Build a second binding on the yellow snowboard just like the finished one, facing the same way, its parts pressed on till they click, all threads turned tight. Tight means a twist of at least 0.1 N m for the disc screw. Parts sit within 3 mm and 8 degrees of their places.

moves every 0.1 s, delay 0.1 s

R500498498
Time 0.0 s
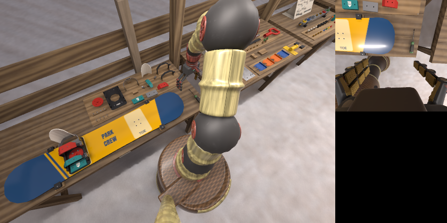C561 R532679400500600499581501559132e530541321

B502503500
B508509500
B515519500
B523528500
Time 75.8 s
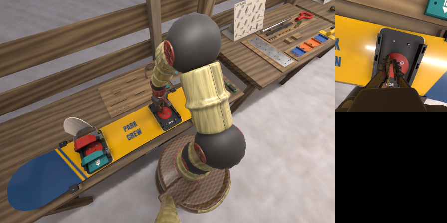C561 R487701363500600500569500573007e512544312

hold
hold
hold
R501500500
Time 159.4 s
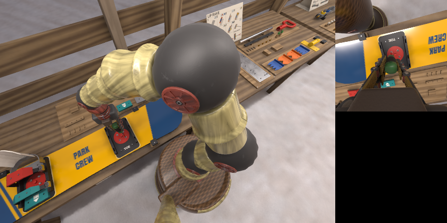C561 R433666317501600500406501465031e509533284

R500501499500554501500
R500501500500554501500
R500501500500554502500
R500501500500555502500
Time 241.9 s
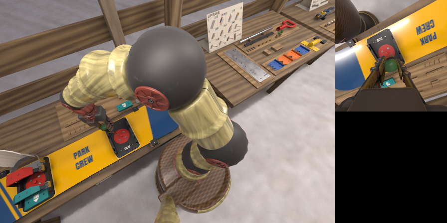C561 R420665316500600500401500486032e500535286

R503505500500492500500
R498504499500520500500
R495503498500542500500
R493503500500552500500
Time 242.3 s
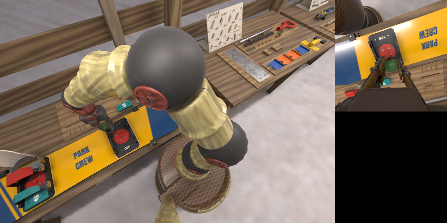C561 R419666317501600500402501480032e499535287

R493503501500554501500
R494503503500555502500
R495503504500555502500
R496503506500554502500
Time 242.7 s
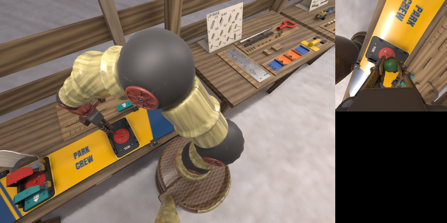C561 R416666317502600500417501556032e496536287

R497503506500554502500
R498503507501554502500
R499503508501554501500
R501503508501555501500
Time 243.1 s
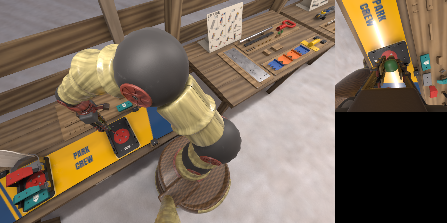C561 R414666320501600499482501598032e494537289

R503503508501555501500
R506503507501554502500
R508503506500554501500
R508501506501555500500
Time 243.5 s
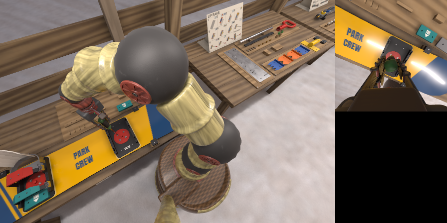C561 R415666323500600499549501587032e495537290

R509501504501554499500
R509501503500554500500
R510501501500554500500
R510500499500554500500
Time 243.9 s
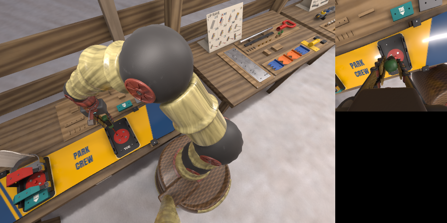C561 R418667325500600500599500515032e496537290

R509500498500554500500
R509501496500555500500
R508501495500555501500
R507501494500554501500
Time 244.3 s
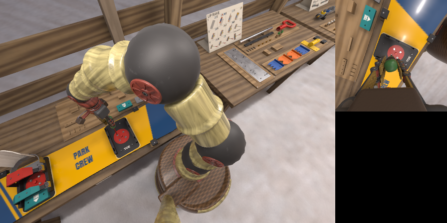C561 R421667324501600500580500440032e498536289

R505501494500550501500
R503501496500532501500
R501501498500513501500
hold
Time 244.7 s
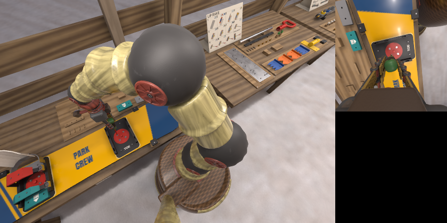C561 R423667322501600500535500406032e500535288

hold
R501497500
R502494501500497502500
R500494503500478501500
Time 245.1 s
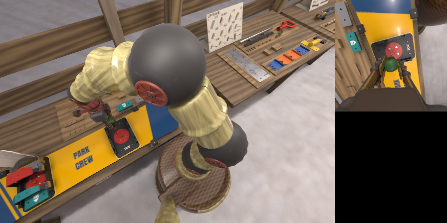C561 R423667322501600500534499406032e500535288

R498495506500458501500
R496497506500449500500
R495498506501447500500
R494499504501447500500
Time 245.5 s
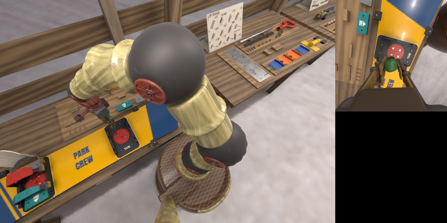C561 R422665324500600499576500435032e500535289

R493498501500447500500
R493498500500447500500
R493498499500446500500
R493498497500446500500
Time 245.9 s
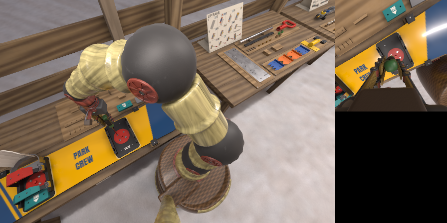C561 R418666325500600500598500518032e497536290

R493498495500447501500
R495498494500447501500
R497498493500447500500
R498498492500447500500
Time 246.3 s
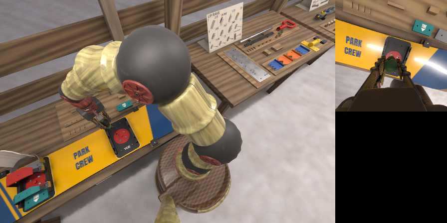C561 R415666323500600500555500583032e496537290

R499498491500447500500
R501498491500447500500
R503498491501446500500
R505498492500446500500
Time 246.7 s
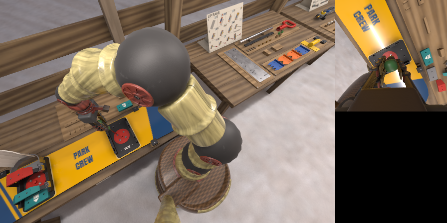C561 R414666320500600500480500598032e495537288

R506498492500447500500
R507498494500447500500
R509499495500447500500
R510498496500447500500
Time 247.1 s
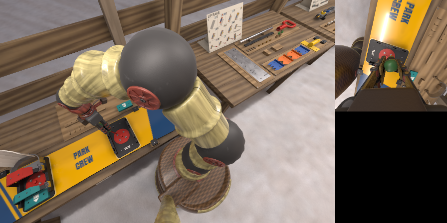C561 R417666317500600500415500553032e497536287

R510498498500447500500
R510498500500447500500
R510499501500450500500
R506502501500469500500
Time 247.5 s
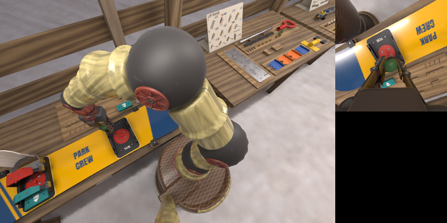C561 R420666316500600500402500478032e500535286

R502505500500492500500
R497504498500521500500
R494504498500545500500
R492504500500556501500
